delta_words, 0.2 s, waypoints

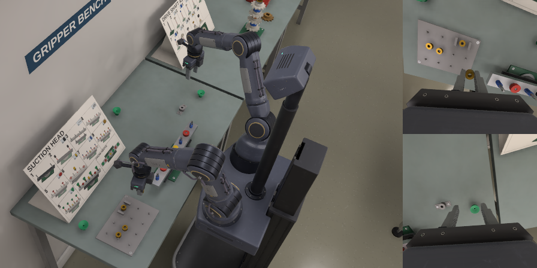R 121 1438 1533, 1 100 0, 57 -1 82, 52. L -65 1439 868, 0 100 -1, 22 1 98, 20. Base. Camera 1571, 9 77 63, 99 -12 0

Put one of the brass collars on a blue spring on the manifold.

R right 0 L right 64 up 37 away 124 tipaway 0 close 10 B501500500
